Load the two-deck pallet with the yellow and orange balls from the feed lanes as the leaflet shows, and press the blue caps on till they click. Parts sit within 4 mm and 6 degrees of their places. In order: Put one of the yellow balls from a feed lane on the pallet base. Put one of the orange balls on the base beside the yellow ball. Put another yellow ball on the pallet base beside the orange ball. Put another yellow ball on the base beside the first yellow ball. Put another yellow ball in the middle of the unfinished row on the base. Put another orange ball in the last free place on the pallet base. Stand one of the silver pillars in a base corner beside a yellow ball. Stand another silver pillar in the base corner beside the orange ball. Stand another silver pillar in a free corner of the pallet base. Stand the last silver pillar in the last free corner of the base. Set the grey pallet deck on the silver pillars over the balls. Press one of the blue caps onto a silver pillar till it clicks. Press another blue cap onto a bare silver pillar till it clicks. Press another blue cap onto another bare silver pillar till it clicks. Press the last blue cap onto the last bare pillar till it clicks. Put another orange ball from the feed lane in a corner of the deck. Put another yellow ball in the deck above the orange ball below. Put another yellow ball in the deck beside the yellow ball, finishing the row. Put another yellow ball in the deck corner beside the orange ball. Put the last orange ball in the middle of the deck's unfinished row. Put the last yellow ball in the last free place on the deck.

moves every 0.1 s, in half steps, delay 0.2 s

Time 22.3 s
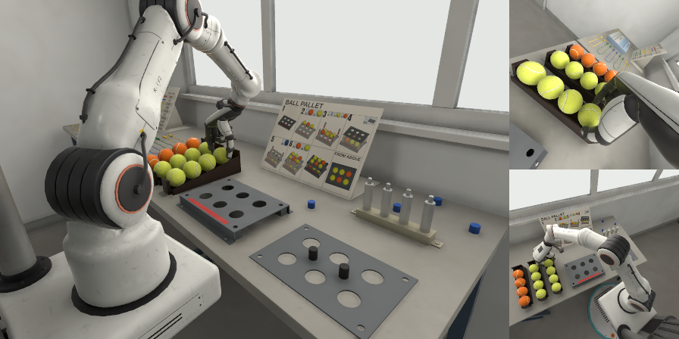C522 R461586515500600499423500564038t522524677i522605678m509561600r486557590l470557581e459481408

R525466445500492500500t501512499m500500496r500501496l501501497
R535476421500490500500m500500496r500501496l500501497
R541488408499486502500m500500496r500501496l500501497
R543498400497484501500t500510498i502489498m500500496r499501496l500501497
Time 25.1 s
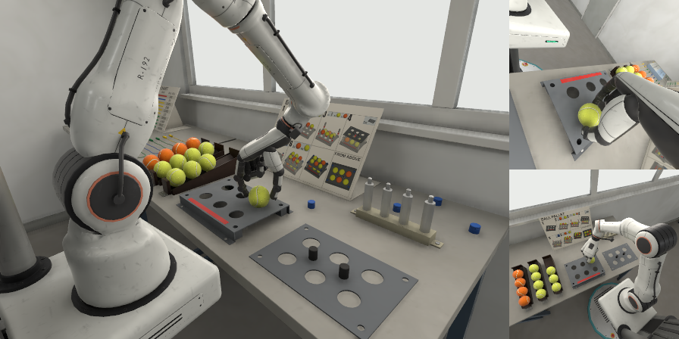C522 R497593437499600500404499527043t521522676i521609678m509563593r486559582l468559574e470466378

Rm500499507r500500504l502497505
Rm500499506r500500503l501498504
Rm500499504r500500503l500500503
Rr500500503l500500503
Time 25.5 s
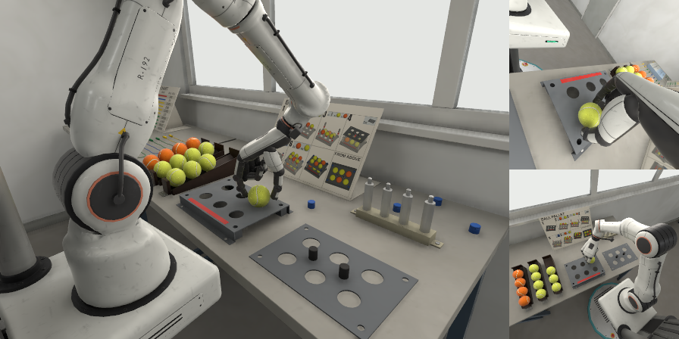C522 R497593437499600500404499527043t521522676i521611678m509562603r486557589l470556582e470466378

Rr500500503
hold
hold
Rr500500501
R498500499
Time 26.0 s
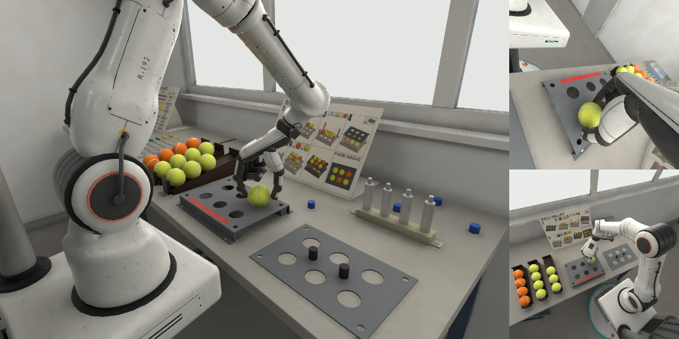C522 R497593437499600500404499527043t521522676i521611678m509562605r486557594l469556585e470466378

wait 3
R498482499
R496466502500502500500t500498500i500503500
R487454520500506500500t500495500i500505500
R476452539500510500500
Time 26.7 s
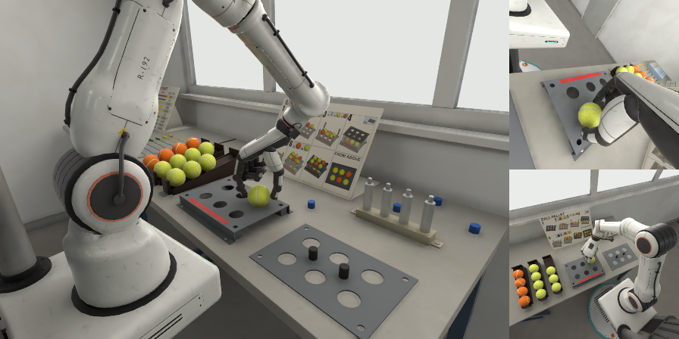C522 R496591437499600500404499527043t521522676i521611678m509562605r486557594l469556585e468465377

R462452561500514500500
R454460575500516500500
R449466586500518500500
R447472589502520501500
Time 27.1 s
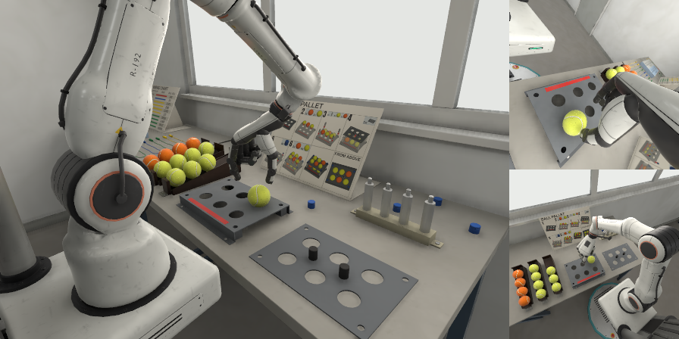C522 R491582446499600499406500534050t521517676i521615678m509562605r486557594l469556585e464464376

R448476588504520500500
R448478588504518500500
R447480589504518500500
R447484589504520500500
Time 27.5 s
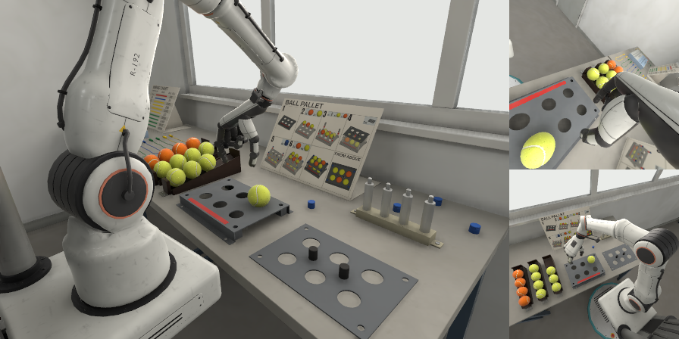C522 R480576465500600498412501547050t521517676i521616678m509562605r486557594l469556585e460464380

R447486589504520500500
R446486591504520500500
R447486589506520499500
R446486591506520499500
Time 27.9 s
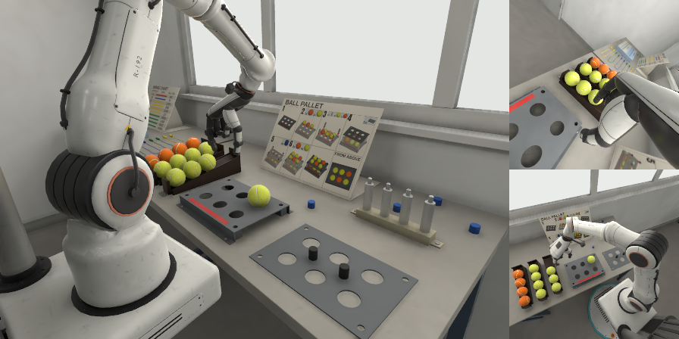C522 R466572487499600497420501561050t521517676i521616678m509562605r486557594l469556585e456467388

R447488589504518500500
R448488590504518500500
R447490592506520499500
R446492591506520499500
